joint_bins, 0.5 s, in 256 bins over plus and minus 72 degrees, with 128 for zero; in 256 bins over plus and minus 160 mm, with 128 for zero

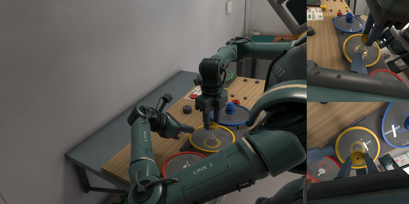R joints 83 17 -83 116 -93 98 -64, 326 -6 968, 0 0 -100, -31 -95 1, 38. L joints 58 41 -65 97 -59 77 -74, 384 49 959, -42 -72 -55, -86 50 0, 0. Torso joints 398. Base. Camera 17 674 1478, 56 -68 -48, -81 -58 -12

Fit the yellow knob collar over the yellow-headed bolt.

122 129 122 127 120 123 127 65 128 128 128 128 128 128 128 0 128 128 128 128
